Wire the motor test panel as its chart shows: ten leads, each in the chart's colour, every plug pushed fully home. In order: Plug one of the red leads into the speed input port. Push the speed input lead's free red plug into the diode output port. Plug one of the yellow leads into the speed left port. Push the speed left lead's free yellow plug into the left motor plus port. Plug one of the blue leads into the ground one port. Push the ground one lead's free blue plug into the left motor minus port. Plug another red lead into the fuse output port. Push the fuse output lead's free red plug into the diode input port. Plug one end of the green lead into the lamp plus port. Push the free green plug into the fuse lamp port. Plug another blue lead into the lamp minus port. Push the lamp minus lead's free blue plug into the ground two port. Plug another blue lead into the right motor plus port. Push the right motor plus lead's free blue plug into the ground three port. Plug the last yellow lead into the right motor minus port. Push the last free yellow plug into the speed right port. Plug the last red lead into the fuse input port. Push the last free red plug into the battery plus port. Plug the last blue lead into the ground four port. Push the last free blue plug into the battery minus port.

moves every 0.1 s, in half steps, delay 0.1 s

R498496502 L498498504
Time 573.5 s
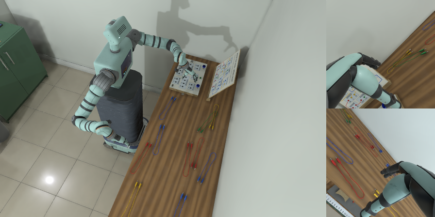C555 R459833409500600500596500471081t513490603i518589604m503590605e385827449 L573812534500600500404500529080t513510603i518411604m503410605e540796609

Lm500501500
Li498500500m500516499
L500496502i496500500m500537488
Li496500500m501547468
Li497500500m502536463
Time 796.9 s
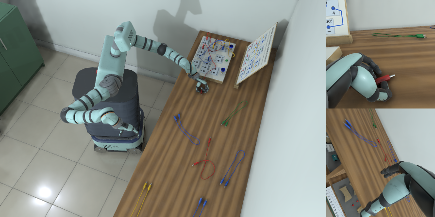C555 R448859455498599485600501494081t513490603i518589604m503590605e361843480 L567907567494575434400500509010t514477590i515445592m505463562e497882653

Lt500498500i500505500
Lt500498500i500505500
Lt500497500i501505500
Lt500502500i501505500
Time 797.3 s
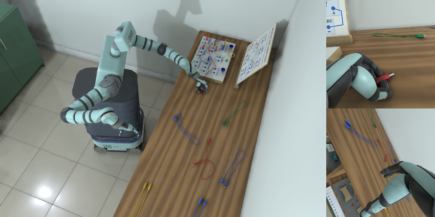C555 R448859455498599485600501494081t513490603i518589604m503590605e361843480 L567907567494575434400500509005t515475590i515450592m505463562e497882653

Li501505500
Lt500496499i500504498
Lt502485494i502510493m500500498
Lt503477488i504515487m500500497
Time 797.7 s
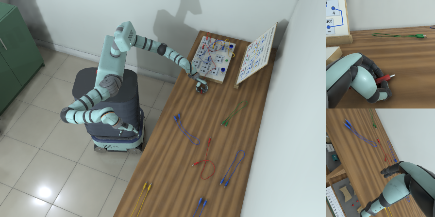C555 R448859455498599485600501494081t513490603i518589604m503590605e361843480 L567907567494575434400500508004t515475591i516455591m505463562e497882653

Lt503477486i504517485
Lt503477486i505519485m500500497
hold
Lt503479487i504519485m500500497
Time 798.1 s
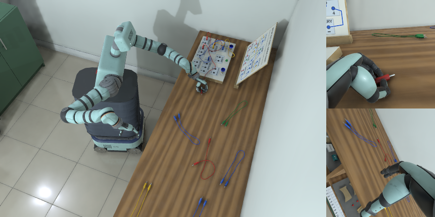C555 R448859455498599485600501494081t513490603i518589604m503590605e361843480 L567907567494575434400500508001t515473590i516454592m506463558e497882653

Lt503483490i504516488
Lt502487494i503512492m500500497
Lt501490495i502511493
Lm500500498
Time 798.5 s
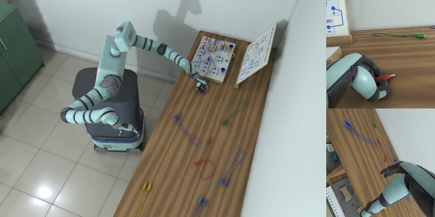C555 R448859455498599485600501494081t513490603i518589604m503590605e361843480 L567907567494575434400500508001t515472590i515454592m506463555e497882653

L498494502t501489494m500500498
L498476504t502488494m500499498
L500452508i502512492
L501426522502500498500t502487493
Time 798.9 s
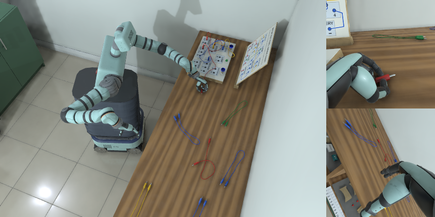C555 R448859455498599485600501494081t513490603i518589604m503590605e361843480 L567904567494575434400500508002t514473590i516454592m506462553e497881654

L502410540508502498500i502513491
L507408560518506499500t502485492i503514490
L510412575528510498500t503483491i504516489
L511424587534512496500t503481489i504517487
